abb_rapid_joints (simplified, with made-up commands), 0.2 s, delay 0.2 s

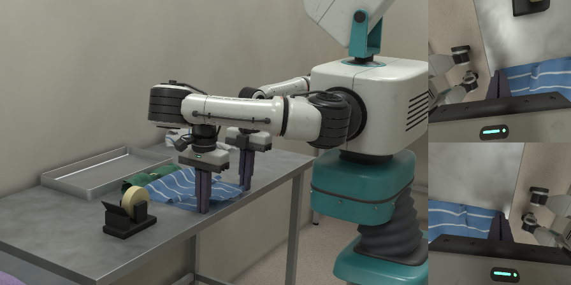R joints 81 33 -91 106 -99 84 163, 424 -101 834, 1 4 -100, -100 -1 -1, 3. L joints 94 33 -107 107 -91 72 163, 424 114 834, 1 -4 -100, 100 0 1, 2. Torso joints 334. Base. Camera -409 1339 1446, 53 -80 -28, -83 -56 3
T_ROB_R: MoveAbsJ [80.7,32.7,-90.9,106.0,-99.1,84.3,163.3], v10, fine, tool0;
T_ROB_R: g_MoveTo 2.6;
T_ROB_L: MoveAbsJ [94.3,33.1,-107.4,106.9,-90.7,72.4,163.0], v10, fine, tool0;
T_ROB_L: g_MoveTo 2.1;
Set_torso [334.2];
Set_base [0.0,0.0,0.0];

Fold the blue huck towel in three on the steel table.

T_ROB_R: MoveAbsJ [81.3,34.9,-91.0,114.9,-102.5,84.8,170.1], v200, fine, tool0;
T_ROB_R: g_MoveTo 2.5;
T_ROB_L: MoveAbsJ [94.0,35.5,-105.8,115.8,-96.2,73.8,170.5], v200, fine, tool0;
T_ROB_L: g_MoveTo 4.7;
Set_torso [331.4];
